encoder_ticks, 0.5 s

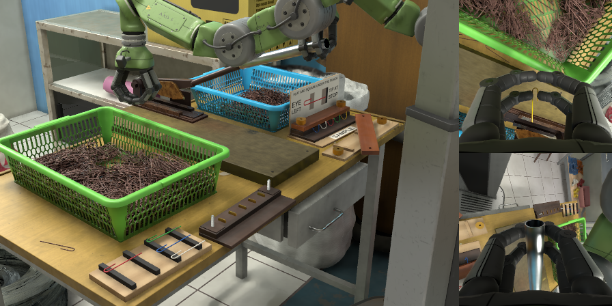R joints -42 -29 80 75 151 165 68, 222 145 280, -45 46 -77, -11 83 55, 0, tips 19 -8 146, 18 1 144, -18 3 145, -18 -5 146. L joints 29 26 24 58 50 -142 -112, 526 469 127, -7 6 -100, 73 69 -1, 0, tips 18 8 130, 18 -5 130, -18 -11 131, -18 11 131. Torso joints 732. Base. Camera -819 983 621, 79 -46 -41, -51 -86 -1
1570,1715,2959,2904,3768,3923,2823,0,19,-8,146,18,1,144,-18,3,145,-18,-5,146,2379,2342,2324,2710,2617,437,769,0,18,8,130,18,-5,130,-18,-11,131,-18,11,131,732,0,0,2048

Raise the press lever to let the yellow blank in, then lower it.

1567,1719,2961,2901,3767,3925,2826,1,18,23,124,18,-38,112,-18,-38,110,-18,38,110,2272,2495,2129,2607,2443,712,455,0,18,7,129,18,-3,129,-18,-7,129,-18,7,129,733,0,0,2048
